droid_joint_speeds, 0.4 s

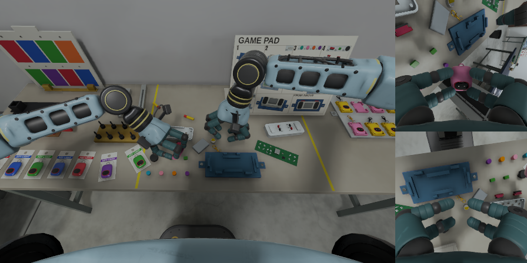R joints 96 38 -102 106 107 -76 -16, 401 -78 877, -20 17 -96, 18 97 14, 18, tips 19 -17 109, 19 17 109, -19 18 109, -19 -18 109. L joints 66 55 -80 118 113 -63 116, 341 49 877, -30 -64 -71, -30 -64 71, 22, tips 18 19 107, 19 -19 107, -19 -17 106, -19 17 106. Torso joints 635. Base. Head 0 56. Camera 125 0 1322, 56 0 -83, 0 -100 0

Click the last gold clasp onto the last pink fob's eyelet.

[-0.18, -0.32, -0.07, -0.48, 0.14, -0.34, -0.40, 0.85, 0.000, 0.000, 0.000, 0.000, 0.000, 0.000, 0.000, 0.000, 0.000, 0.000, 0.000, 0.000, 0.00, 0.00, 0.00, 0.00, 0.00, 0.00, 0.00, 0.93, 0.000, 0.000, 0.000, 0.000, 0.000, 0.000, 0.000, 0.000, 0.000, 0.000, 0.000, 0.000, 0.000, 0.000, 0.000, 0.000, 0.00, 0.00]
